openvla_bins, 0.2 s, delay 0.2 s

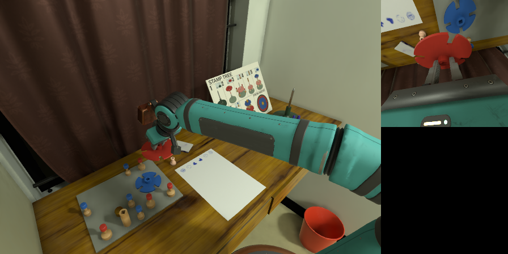R -119 63 737, -33 49 81, -75 39 -54, 25. Camera 617, -4 -83 -56

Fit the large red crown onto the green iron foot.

158 111 142 129 137 136 0
